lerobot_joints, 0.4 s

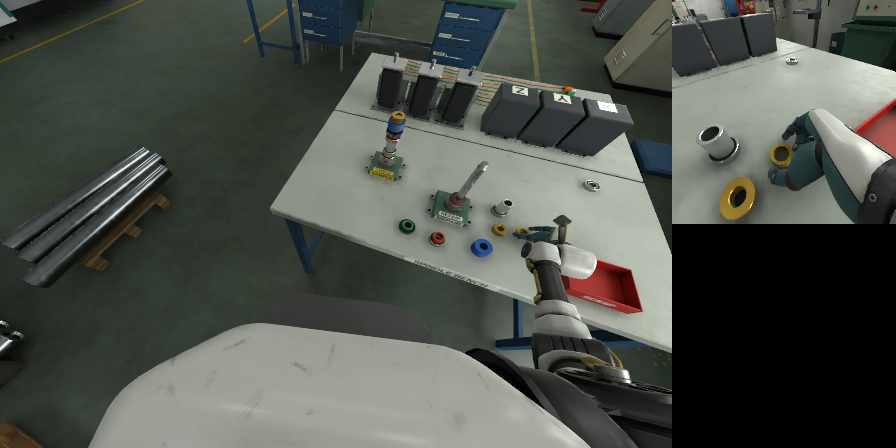R joints 10 38 58 30 -23 65, 496 -602 17, 58 27 -77, 42 -91 0, 32, tips 15 14 124, 15 79 125, 6 44 74, -10 39 65, -21 39 59. Torso joints 462. Base. Camera 57 2 698, 50 6 -86, 11 -99 0
{"j1.pos": 10.1, "j2.pos": 38.3, "j3.pos": 57.5, "j4.pos": 30.1, "j5.pos": -22.5, "j6.pos": 65.4, "grip.pos": 34, "thumb_x.pos": 15.2, "thumb_y.pos": 14.2, "thumb_z.pos": 124.1, "index_x.pos": 15.4, "index_y.pos": 79.3, "index_z.pos": 125.5, "middle_x.pos": 5.8, "middle_y.pos": 43.9, "middle_z.pos": 74.0, "ring_x.pos": -9.9, "ring_y.pos": 39.5, "ring_z.pos": 64.6, "little_x.pos": -21.4, "little_y.pos": 38.9, "little_z.pos": 59.1, "t1.pos": 462.2, "forward.pos": 0.0, "left.pos": 0.0, "turn_left.pos": 0.0}

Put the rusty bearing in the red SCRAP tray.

{"j1.pos": 9.8, "j2.pos": 38.5, "j3.pos": 58.1, "j4.pos": 29.8, "j5.pos": -22.8, "j6.pos": 66.0, "grip.pos": 34, "thumb_x.pos": 15.5, "thumb_y.pos": 13.6, "thumb_z.pos": 124.1, "index_x.pos": 15.4, "index_y.pos": 79.5, "index_z.pos": 125.5, "middle_x.pos": 5.7, "middle_y.pos": 44.0, "middle_z.pos": 74.0, "ring_x.pos": -9.9, "ring_y.pos": 40.5, "ring_z.pos": 65.6, "little_x.pos": -21.0, "little_y.pos": 38.9, "little_z.pos": 59.5, "t1.pos": 462.2, "forward.pos": -0.2, "left.pos": 0.1, "turn_left.pos": 0.0}
